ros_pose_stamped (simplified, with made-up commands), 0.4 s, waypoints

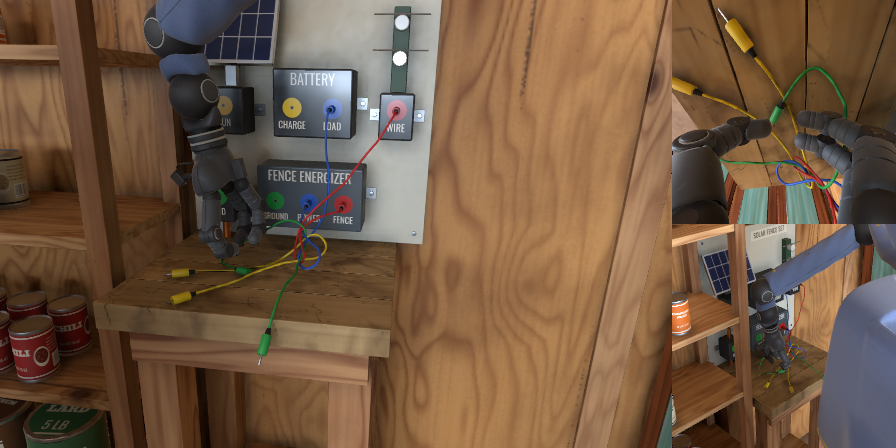R 729 52 817, 12 -21 -97, 97 22 8, 28, tips 0 -26 159, 15 24 160, -15 24 161. Camera 160 -465 1093, 83 48 -29, 50 -86 2
pose: {position: {x: 0.7294, y: 0.0518, z: 0.8167}, orientation: {x: 0.622, y: 0.773, z: -0.043, w: 0.115}}
gripper: {position: 0.0280}
thumb: {thumb_x: 0.0000, thumb_y: -0.0262, thumb_z: 0.1591}
index: {index_x: 0.0152, index_y: 0.0244, index_z: 0.1603}
middle: {middle_x: -0.0152, middle_y: 0.0242, middle_z: 0.1605}

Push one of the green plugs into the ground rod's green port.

pose: {position: {x: 0.7295, y: 0.0524, z: 0.8145}, orientation: {x: 0.642, y: 0.757, z: -0.046, w: 0.113}}
gripper: {position: 0.0283}
index: {index_x: 0.0152, index_y: 0.0250, index_z: 0.1602}
middle: {middle_x: -0.0152, middle_y: 0.0243, middle_z: 0.1604}
